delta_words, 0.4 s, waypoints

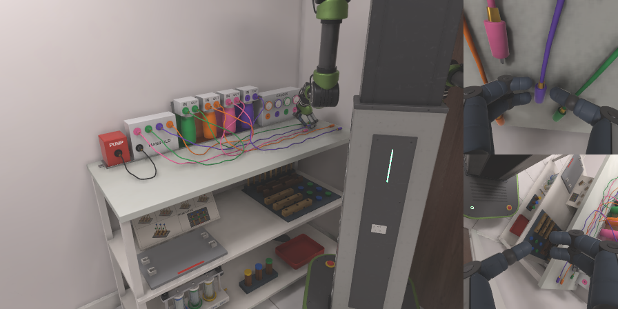R 675 441 1224, -64 77 7, -76 -64 12, 22, tips 0 -20 129, 12 19 131, -12 19 130. L 391 588 1678, 25 96 12, -54 4 84, 22, tips 0 20 129, 12 -19 130, -12 -19 131. Base. Camera 591, -1 40 92, 100 4 0

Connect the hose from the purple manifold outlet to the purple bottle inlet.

R right 0 close 1t500500500i500500500m500501500 L down 1 tipaway 0 close 12t500493500i500506500m500507499 B500500500
